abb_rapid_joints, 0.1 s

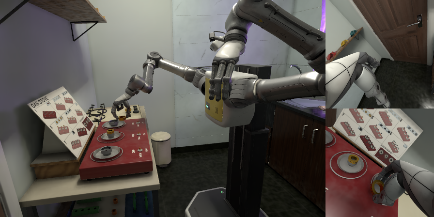R joints 104 66 -107 125 56 -61 98, 639 -180 149, 0 -1 -100, 100 -6 0, 42, tips 14 20 134, 26 79 135, 7 79 135, -11 46 60. L joints 110 120 -62 117 -88 111 -120, 343 480 407, 0 0 -100, -71 -70 0, 104, tips 9 10 133, 25 -112 135, 6 -113 135, -11 -113 131. Torso joints 657. Base. Camera 643 1016 535, -21 -94 -28, -97 23 -4
T_ROB_R: MoveAbsJ [103.9,65.6,-107.3,125.3,56.4,-61.2,97.7], vmax, fine, tool0;
T_ROB_R: g_MoveTo 42.5;
T_ROB_R: Set_thumb [13.6,20.2,134.1];
T_ROB_R: Set_index [25.6,78.6,135.3];
T_ROB_R: Set_middle [6.8,79.2,135.3];
T_ROB_R: Set_ring [-10.7,46.3,60.3];
T_ROB_L: MoveAbsJ [110.0,120.1,-62.4,117.1,-88.5,111.0,-120.3], vmax, fine, tool0;
T_ROB_L: g_MoveTo 103.7;
T_ROB_L: Set_thumb [8.8,9.9,133.1];
T_ROB_L: Set_index [24.9,-112.5,134.8];
T_ROB_L: Set_middle [6.5,-112.6,135.3];
T_ROB_L: Set_ring [-11.4,-113.2,131.3];
Set_torso [656.6];
Set_base [0.0,0.0,0.0];

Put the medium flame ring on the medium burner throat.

T_ROB_R: MoveAbsJ [104.9,59.5,-105.9,121.0,58.1,-57.6,93.3], vmax, fine, tool0;
T_ROB_R: g_MoveTo 27.6;
T_ROB_R: Set_thumb [13.6,36.2,131.1];
T_ROB_R: Set_index [24.8,71.4,134.5];
T_ROB_R: Set_middle [6.1,72.0,133.3];
T_ROB_R: Set_ring [-10.7,46.0,60.4];
T_ROB_L: MoveAbsJ [110.0,120.1,-62.4,117.0,-88.4,111.1,-120.4], vmax, fine, tool0;
Set_base [-0.1,-0.2,0.0];
